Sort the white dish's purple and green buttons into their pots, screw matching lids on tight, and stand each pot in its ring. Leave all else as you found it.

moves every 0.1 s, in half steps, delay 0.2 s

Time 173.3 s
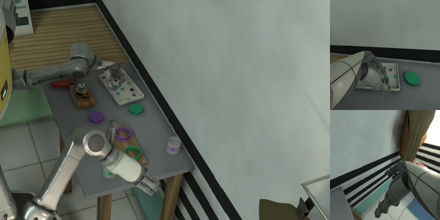C542 R518786489530586541581500441104t509490633i525612635m507613635r489613631e432793431 L490822635540587471440501420002t518462622i519437624m507452570r489454562e374814620

L500496395497506499500e510502493
L502496394497506499500e517502504
L500498395500506500500e523504497
L500498395498506501500e529504492
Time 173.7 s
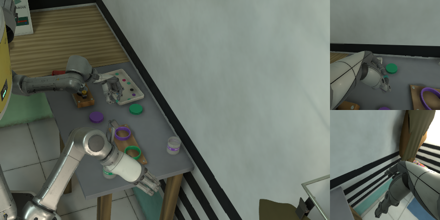C542 R518786489530586541581500441104t509490633i525612635m507613635r489613631e432793431 L491822612539587469438501422002t518462622i519437624m507452570r489454562e374814618

L500498395498506501500e536504493
L501498397498506501500e546502500
L501496397498506501500e553502501
L501496397498506501500e559502494
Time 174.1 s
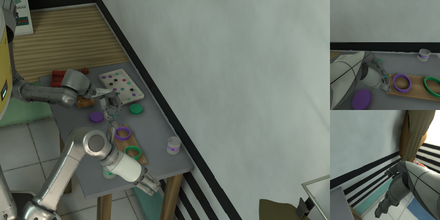C542 R518786489530586541581500441104t509490633i525612635m507613635r489613631e432793431 L491821588538587468435501424002t518462622i519437624m507452570r489454562e380815616

L500498395500506500500e569498494
L500496395500506500500e578496494
L501496397498506501500e566498471
L502498399498506501500e546500441
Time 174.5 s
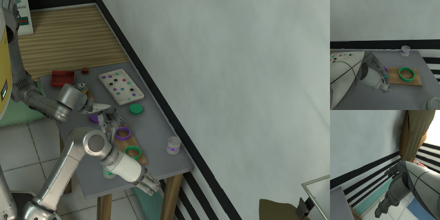C542 R518786489530586541581500441104t509490633i525612635m507613635r489613631e432793431 L491821565537587467432501426002t518462622i519437624m507452570r489454562e392815615

L501498397498506501500e534500428
L500498400498506501500e528498429
L499508418498506501500e520496445
L499516442500506500500
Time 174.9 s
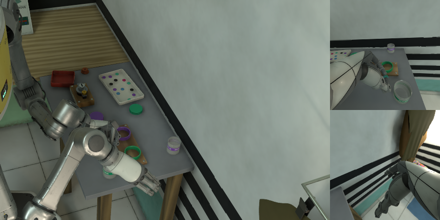C542 R518786489530586541581500441104t509490633i525612635m507613635r489613631e432793431 L491821542536587465430501429002t518462622i519437624m507452570r489454562e403815604

L499512472
hold
hold
hold
